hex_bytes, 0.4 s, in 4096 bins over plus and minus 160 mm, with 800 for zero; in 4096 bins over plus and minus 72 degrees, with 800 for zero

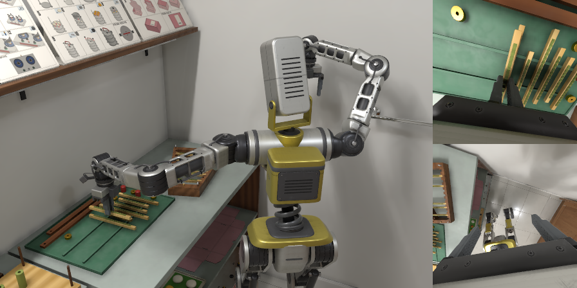R 370 526 1634, 0 100 0, 100 0 7, 110. L -419 876 1286, 0 100 0, 40 0 92, 11. Base. Camera 960, 0 42 91, 100 1 0

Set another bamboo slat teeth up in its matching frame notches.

800800800800800800000731C8470680C8017AEFFF800800800
